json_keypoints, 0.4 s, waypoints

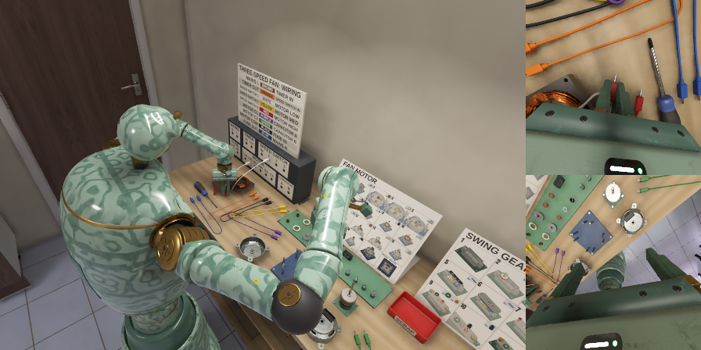R 402 -401 310, 0 1 -100, -47 -88 -1, 110. L 469 222 18, -13 -21 -97, -84 55 -1, 11. Base. Camera -72 -697 932, 51 61 -60, 79 -62 4
{"right": {"points": [401.9, -402.2, 430.3, 432.5, -344.1, 310.7, 370.8, -458.5, 309.9]}, "left": {"points": [484.8, 247.8, 134.5, 456.0, 230.9, 18.2, 481.7, 214.0, 18.3]}, "base": [0.0, 0.0, 0.000]}

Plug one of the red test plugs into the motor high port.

{"right": {"points": [401.5, -402.4, 430.5, 432.2, -344.2, 310.9, 370.5, -458.7, 310.1]}, "left": {"points": [464.9, 237.7, 141.3, 445.7, 211.9, 25.2, 464.5, 205.0, 25.4]}}
